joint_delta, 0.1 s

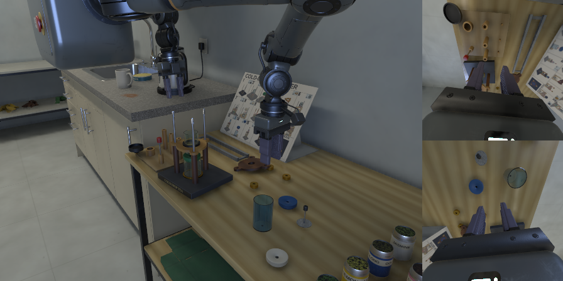R joints 95 55 -123 118 -62 -10 50, 377 -287 930, -1 0 -100, -99 -16 1, 35. L joints 103 57 -119 130 -62 -2 65, 352 220 1007, -1 -17 -99, 100 -9 0, 38. Torso joints 505. Base. Camera -192 -880 1312, 50 78 -38, 84 -55 -2

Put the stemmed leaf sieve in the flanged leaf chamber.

R473537493439533497399500 L502500501501498503501500 T499 B500500500
